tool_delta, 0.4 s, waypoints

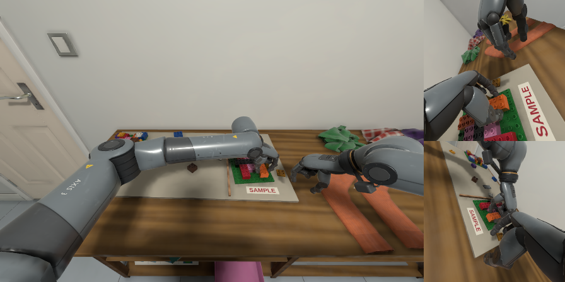R 303 405 301, 0 100 0, -59 0 81, 26, tips 17 17 124, 26 76 126, 6 44 75, -13 40 66. L 207 451 402, 0 100 0, -96 0 -28, 16, tips 16 -24 123, 25 -66 125, 6 -45 64, -13 -42 57. Base. Head 3 38. Camera 506, 0 61 79, 100 0 0

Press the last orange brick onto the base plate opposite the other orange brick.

R500500500500500500501t500500500i500500500m500500500r500501500 L500500500500500500485t503493499i500506498m500500500r500499499 B500500500
